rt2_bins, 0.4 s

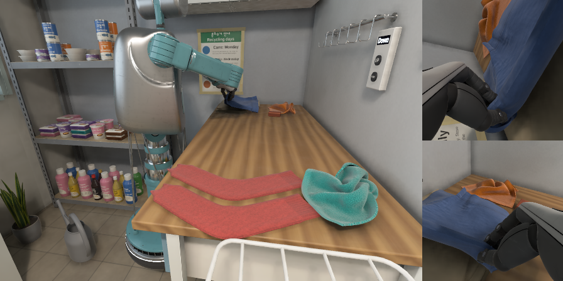R 453 184 936, 20 50 -84, 91 -41 -3, 2, tips 16 30 125, 21 47 125, 3 47 126. L 537 364 936, 16 43 -89, -91 41 3, 3, tips 15 -30 125, 21 -47 125, 5 -48 126. Base. Camera 18 -1079 1163, 23 91 -36, 97 -25 -2

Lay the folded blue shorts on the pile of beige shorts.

0 112 137 117 132 132 132 254 128 128 128 128 128 128 128 128 128 112 136 118 135 131 131 255 128 128 128 128 128 128 128 128 128 128 128 128
